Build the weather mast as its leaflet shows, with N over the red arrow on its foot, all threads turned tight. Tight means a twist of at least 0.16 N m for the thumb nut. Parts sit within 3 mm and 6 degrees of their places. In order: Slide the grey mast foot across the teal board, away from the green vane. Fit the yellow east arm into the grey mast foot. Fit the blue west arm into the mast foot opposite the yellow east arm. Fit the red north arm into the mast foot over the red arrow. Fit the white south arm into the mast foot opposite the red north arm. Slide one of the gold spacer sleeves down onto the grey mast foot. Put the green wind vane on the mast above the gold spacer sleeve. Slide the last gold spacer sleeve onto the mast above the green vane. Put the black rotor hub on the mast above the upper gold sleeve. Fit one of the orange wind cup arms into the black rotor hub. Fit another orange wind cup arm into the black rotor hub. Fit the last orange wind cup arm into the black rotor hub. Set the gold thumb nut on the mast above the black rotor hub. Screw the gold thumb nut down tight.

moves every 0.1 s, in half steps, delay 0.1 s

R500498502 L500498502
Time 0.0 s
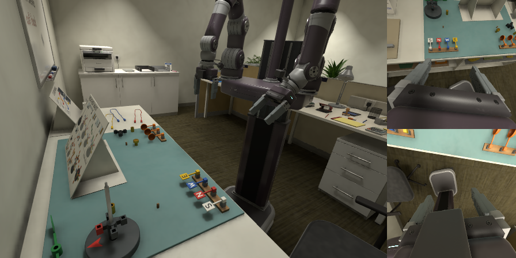C523 R521555487501600501425500566094e544440517 L567556423434573482475500597094e613447447

B500500498
B500499493
B499499486
B498498479
R500500502 B498498472
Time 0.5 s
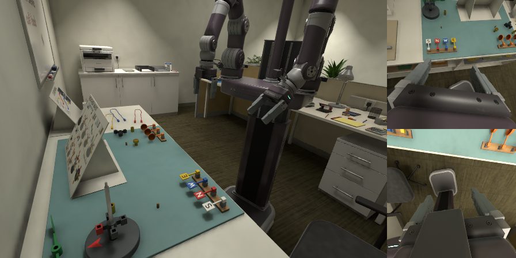C523 R520555490501600501427500568094e544440519 L564556425433573484477500597094e612447447

B498497466
B497497459
B496496453
B496496447
B496495442
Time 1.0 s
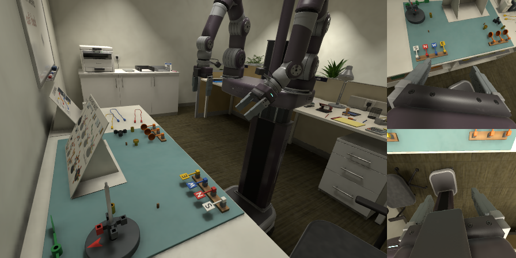C523 R517555504501600501438500578094e545440529 L551556434432573494492500600094e603447449

B495495436
B495494432
B495494428
B494494424
B494494420
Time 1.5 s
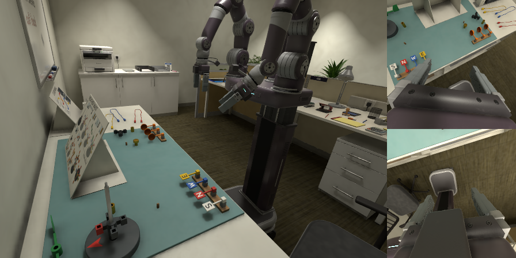C523 R517555530501600500459500591094e549440546 L533556453432573511516500599094e587447454

B494493418
B494493417
B493493414
B493493413
B493493414
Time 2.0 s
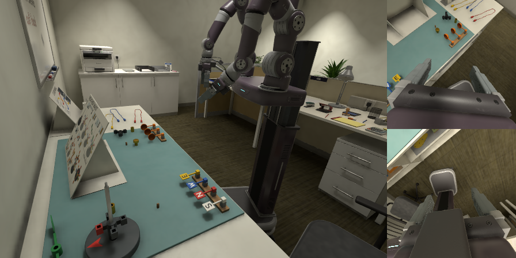C523 R525555560501600500489500599094e561440565 L517556482439573531546500589094e569447467

B494493414
B494493414
B494494415
B493494418
B494494421
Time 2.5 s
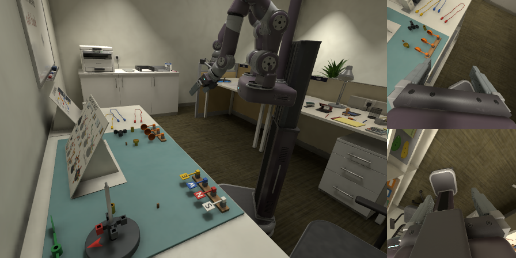C523 R543555587501600500520500598094e579440581 L511556515452573549571500570094e556447484

B494493423
B495494427
B495494431
B495495436
B495495441
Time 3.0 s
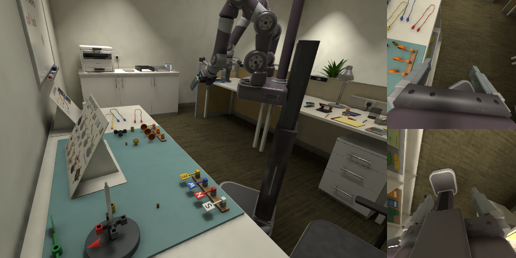C523 R565555605501600499546500589094e598440589 L515556544467573560587500548094e549447503

B496496446
B497496452
L500500498 B497497458
B497497464
B498497471
